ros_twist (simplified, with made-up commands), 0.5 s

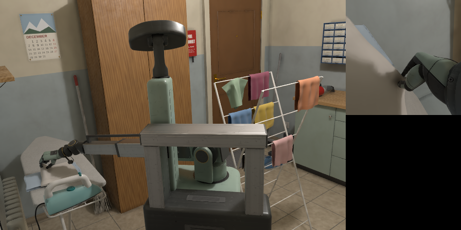R 237 1024 926, 12 63 -77, -55 68 48, 6, tips 15 31 124, 15 62 125, 6 43 74, -10 40 66. Camera -1105 -122 1656, 93 23 -28, 22 -97 -7

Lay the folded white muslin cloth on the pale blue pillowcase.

twist: {linear: {x: 0.000, y: 0.000, z: 0.029}, angular: {x: 0.00, y: 0.00, z: 0.00}}
gripper: {position: 0.013}
thumb: {thumb_x: -0.001, thumb_y: -0.002, thumb_z: -0.002}
index: {index_x: 0.002, index_y: 0.002, index_z: 0.000}
middle: {middle_x: 0.000, middle_y: 0.000, middle_z: 0.000}
ring: {ring_x: 0.000, ring_y: 0.000, ring_z: 0.000}
